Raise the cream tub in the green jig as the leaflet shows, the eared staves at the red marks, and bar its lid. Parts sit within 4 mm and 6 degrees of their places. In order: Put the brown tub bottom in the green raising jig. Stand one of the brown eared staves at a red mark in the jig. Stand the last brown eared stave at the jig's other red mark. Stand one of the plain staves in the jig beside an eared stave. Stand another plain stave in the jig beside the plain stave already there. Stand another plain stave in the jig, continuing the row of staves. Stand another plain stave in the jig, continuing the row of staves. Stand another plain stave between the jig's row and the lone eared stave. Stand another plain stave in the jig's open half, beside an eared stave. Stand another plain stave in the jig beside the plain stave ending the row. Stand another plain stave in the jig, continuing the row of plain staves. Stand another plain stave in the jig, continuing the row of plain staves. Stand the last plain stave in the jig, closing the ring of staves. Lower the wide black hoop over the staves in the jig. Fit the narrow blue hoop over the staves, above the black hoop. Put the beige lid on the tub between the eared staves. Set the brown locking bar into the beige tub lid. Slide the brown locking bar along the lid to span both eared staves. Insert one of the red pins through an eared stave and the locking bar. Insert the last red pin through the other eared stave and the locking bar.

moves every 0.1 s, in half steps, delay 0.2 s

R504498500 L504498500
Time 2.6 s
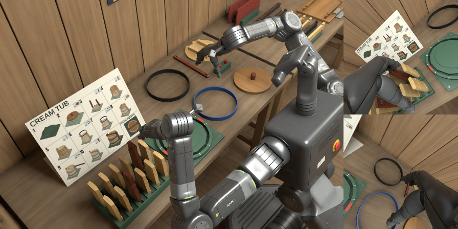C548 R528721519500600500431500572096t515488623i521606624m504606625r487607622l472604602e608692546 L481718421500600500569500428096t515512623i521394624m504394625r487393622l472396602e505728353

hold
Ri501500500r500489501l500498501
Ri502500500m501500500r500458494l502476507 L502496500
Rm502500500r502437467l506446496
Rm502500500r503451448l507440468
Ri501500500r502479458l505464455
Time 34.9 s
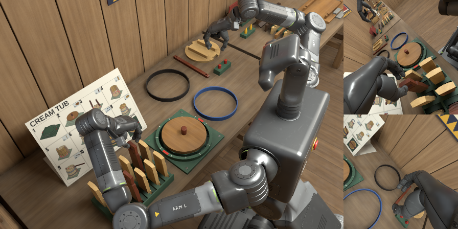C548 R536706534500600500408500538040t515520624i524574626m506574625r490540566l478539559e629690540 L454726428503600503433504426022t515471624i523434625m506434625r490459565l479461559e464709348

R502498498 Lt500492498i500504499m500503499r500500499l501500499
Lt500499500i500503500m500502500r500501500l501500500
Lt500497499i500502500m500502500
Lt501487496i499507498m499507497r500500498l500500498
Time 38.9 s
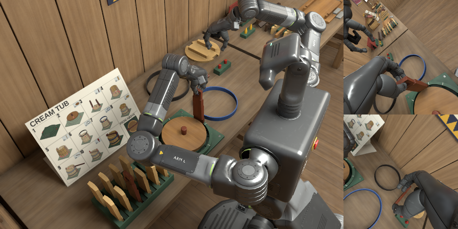C548 R536706535500600500408500538040t515520624i524574626m506574625r490540566l478539559e629689540 L516723488501600503432503427007t515463624i524442625m506442625r490458556l478458551e470704404

hold
hold
hold
L500510498
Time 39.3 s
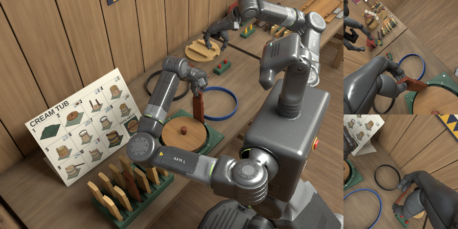C548 R536706535500600500408500538040t515520624i524574626m506574625r490540566l478539559e629689540 L516725488501600503432503427007t515463624i524442625m506442625r490458556l478458551e470705404

L500520498t501489496i499505498m500506497
L502520496t500496499i500502499m500502499
L502508496t500501500i500499500m500499500
Lt500501500i500499500m500499500
Lt500502500i500498500m500498500
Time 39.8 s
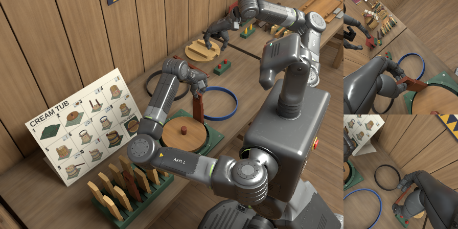C548 R536706535500600500408500538040t515520624i524574626m506574625r490540566l478539559e629689540 L516728488501600503432503427007t515464624i524441625m506441625r490458556l478458551e470707403

Lt500502500i500498500m500497500
Lt500506500i500494500m500494500r500501501l500501501
Lt500508500i500493500m500493500r500503503
Lr500502506l501502505
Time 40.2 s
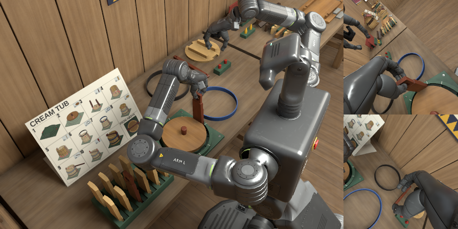C548 R536706535500600500408500538040t515520624i524574626m506574625r490540566l478539559e629689540 L516728488501600503432503427012t515466624i524439625m506439625r490458556l478458551e470707403

Lt500504500l501501504
L500492498
L500468498r500500502l501501503
L497440492r500500502
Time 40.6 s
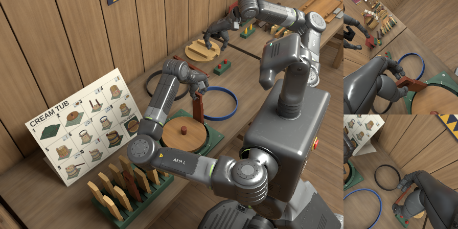C548 R536706535500600500408500538040t515520624i524574626m506574625r490540566l478539559e629689540 L516728488501600503432503427027t515474624i524432625m506432625r490460561l479460555e470707403

L481434468r500500502l500501502
L458446436500498500500r500500502l500500502
L437466405r500500502e464490413
L426478388
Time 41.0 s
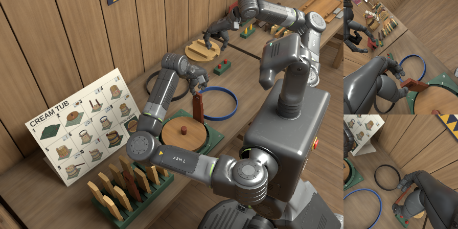C548 R536706535500600500408500538040t515520624i524574626m506574625r490540566l478539559e629689540 L515720486501600503432503427028t515474624i524432625m506432625r490460564l479461558e469703403

L421488383
L421492383
L423494381
L423496381498500498500
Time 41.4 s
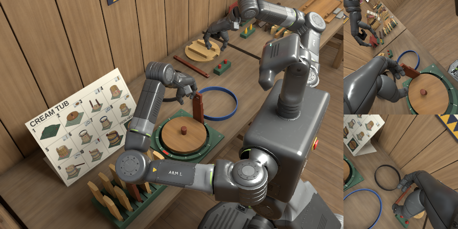C548 R536706534500600500407500538040t515520624i524574626m506574625r490540566l478539559e629690540 L501715467501600503433503426028t515475624i524432625m506432625r490460566l479461559e463703384

L421498381
L419498381e512502386
L421498383e518498392
L421498381e523496399
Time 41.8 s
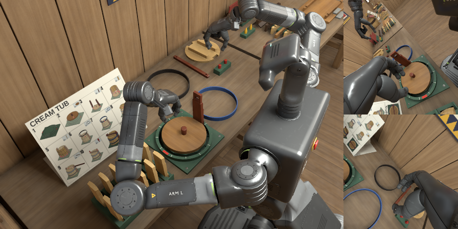C548 R536706535500600500408500538040t515520624i524574626m506574625r490540566l478539559e630690540 L486714445502600503433504426028t515475624i524432625m506432625r490460566l479461559e462706362

L421500381e527498405
L421502381e530496413
L421506383e533492421
L421510387
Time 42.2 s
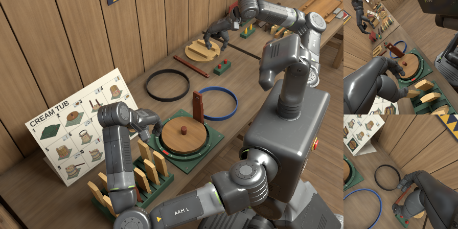C548 R536706534500600500408500538040t515520624i524574626m506574625r490540566l478539559e630690540 L471714422502600503433504426028t515475624i524432625m506432625r490460566l479461559e466706341

L437524407
L454534432
L477530464
hold
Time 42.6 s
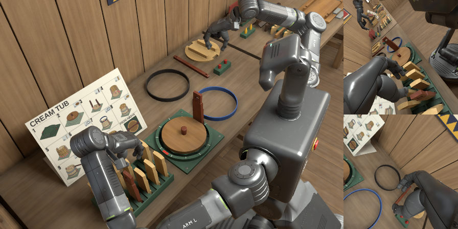C548 R536706534500600500408500538040t515520624i524574626m506574625r490540566l478539559e630689540 L457716401502600503433504426028t515475624i524432625m506432625r490460566l479461559e472704328

hold
hold
hold
hold
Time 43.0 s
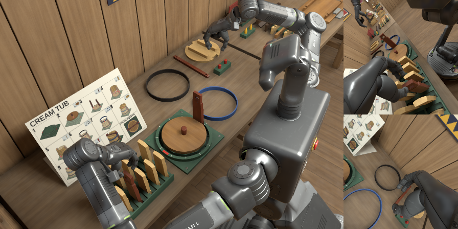C548 R536706534500600500408500538040t515520624i524574626m506574625r490540566l478539559e630689540 L453720397502600503433503426028t515475624i524432625m506432625r490460566l479461559e474705325

L500516502500498498500
L498534504
L500546502
L500540500498500500500t500498500i500501500m501502500
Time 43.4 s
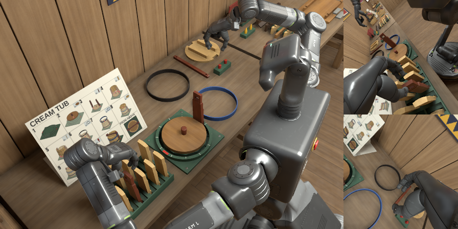C548 R536706534500600500408500538040t515520624i524574626m506574625r490540566l478539559e630689540 L454722397503600503433504426028t515475624i524432625m506432625r490460566l479461559e474705325

L500526498t500492500i500507500m501507500
L500510500500500500500t500489500i500510500m500511500
Lt500497500i500503500m500501500
Lt501491497i499503499m499504498r500500499l500499499
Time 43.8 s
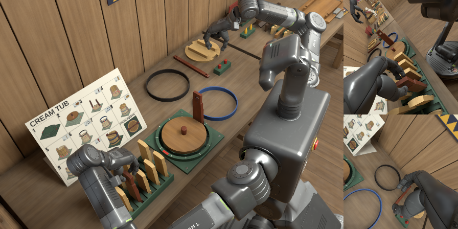C548 R536706534500600500408500538040t515520624i524574626m506574625r490540566l478539559e630689540 L453729397503600502433503426019t515470624i524436625m507436625r490460566l479461559e475708324

Lt502480493i498509497m499509496r500500497l500499498
Lt504470487i498515495m499516494l501500497
Lt504471486i498515494m499515493r500500497l501499497
L500494500i497515494r500500497
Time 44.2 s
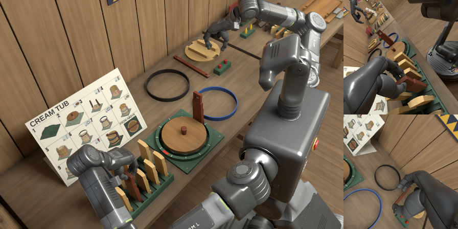C548 R536706534500600500408500538040t515520624i524574626m506574625r490540566l478539559e630689540 L453729397503600502433503426007t515462623i523440625m506441624r490460564l478460558e475708323

L500474500t503473487m500514493r500500497l500500498
L502452498t503475489i498513495m501513494r500500497l500500498
L512434495500494500500t503477489m501512494l500500498
L529428487500486500500t502479491i499512496m499511495r500499497l500499498
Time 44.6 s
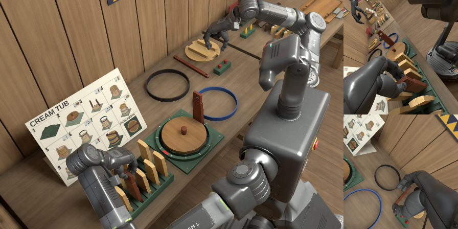C548 R536706534500600500408500538040t515520624i524574626m506574625r490540566l478539559e630689540 L453726397503600502433504426006t515462623i522441625m506442624r490460560l479460555e475707324

L558422477500472500500t501480491i498510496m499510495l500499498
L585416466500458500500t501481492
L603416466500446500500t501482493i498510497m500509496r500499499l500499499
L606420472500440500500t501483493i499509497
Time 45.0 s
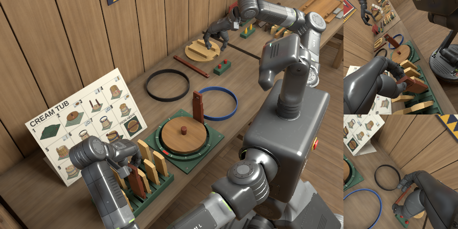C548 R536706534500600500408500538040t515520624i524574626m506574625r490540566l478539559e630689540 L460712395503600502443503418006t516462623i523441625m506441624r490459557l478459552e476703321

L594430491500438500500r500499499
L577438511502436498500
L557448533502434498500t501484494r500499499
L542458546502434498500e461488536
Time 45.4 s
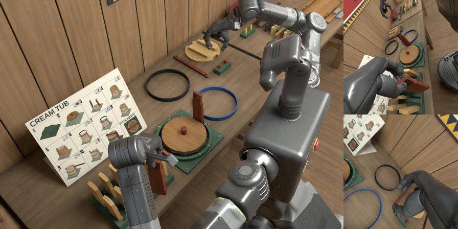C548 R537705534500600500408500538040t515520624i524574626m506574625r490540566l478539559e630689540 L479698390500600503479503402006t516462623i524441625m507441625r490458556l478458551e488694307

L529468558500434500500e438480564
L524474562500434500500
L522480564502434500500
L520486560502436498500
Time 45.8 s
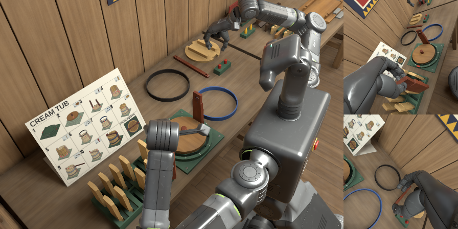C548 R537706534500600500408500538040t515520624i524574626m506574625r490540566l478539559e629690540 L487690399499600503522503402006t515463623i524441625m507441625r490458556l478458551e483692312

L519494558502434500500e453436597
L517500557500434500500t501482493e474412585
L517510555500434500500e492398571
L515516553500434500500e506390570
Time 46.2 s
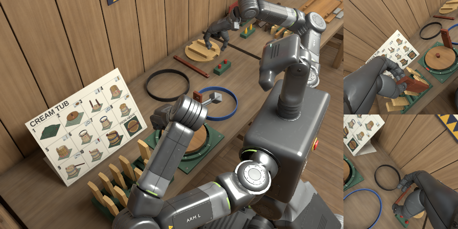C548 R536706534500600500408500538040t515520624i524574626m506574625r490540566l478539559e629690540 L491688411498600503561503421006t515463623i524441625m507441625r490458556l478458551e471683330

L511526553502434500500e515394575
L507532556502434500500e526392582
L501538556500436500500e534396585
L495540555500436500500e547400592
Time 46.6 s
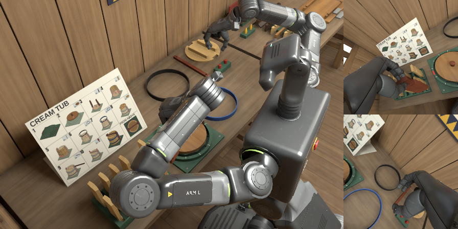C548 R537706534500600500408500538040t515520624i524574626m506574625r490540566l478539559e629690540 L494692421497600502589503454006t515462623i524441625m507441625r490458556l478458551e471663344

L491542555500436500500e553408596
L485542554502434502500e552428604
L481544556500434502500e548446608
L477544556500434500500e542468609
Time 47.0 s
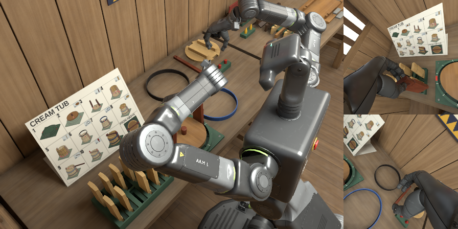C548 R537706534500600500408500538040t515520624i524574626m506574625r490540566l478539559e629690540 L493700433497600499600503495006t515462623i524441625m507441625r490458556l478458551e479644362

L477544556500434500500e532488612
L479542556502436502500
L481542556500436502500
L483542554500438502500
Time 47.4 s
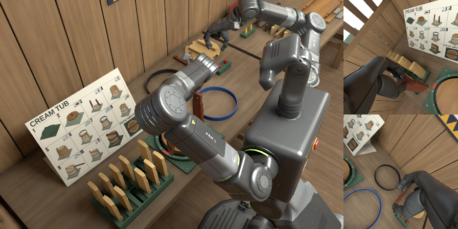C548 R537706535500600500408500538040t515520624i524574626m506574625r490540566l478539559e629690540 L489709444497600498593504538006t515462623i524441625m507441625r490458556l478458551e487636382

L488534545500448500500
L491526535502462500500
L496512518502478500500
L498504504
